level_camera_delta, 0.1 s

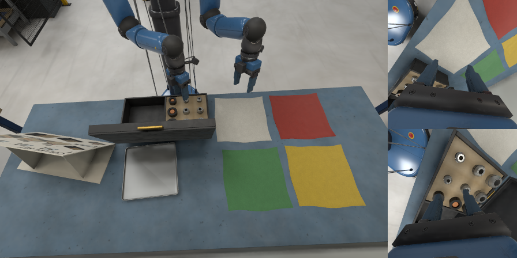R -82 636 510, 4 99 -15, 68 -14 -72, 50. L 193 605 525, 0 97 -26, 61 -21 -77, 67. Base. Camera 788, -3 89 46, 100 4 0

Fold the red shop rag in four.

R508499498499518497502 L491506499502515496497 B500500500
